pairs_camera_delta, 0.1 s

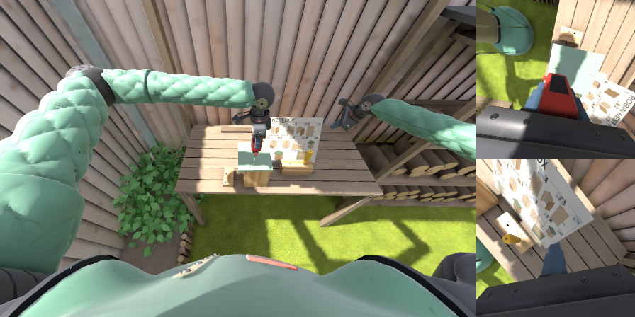R 513 -173 861, -24 26 93, 45 -82 35, 0. L 80 -72 672, 3 61 79, 1 -79 61, 42. Base. Head 0 52. Camera 1642, 0 -61 -79

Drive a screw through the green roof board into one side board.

R: position x=+0 y=+0 z=+0 | L: position x=+0 y=+3 z=+3 grip=-9 | base forward=+0 left=+0 turn_left=+0.0
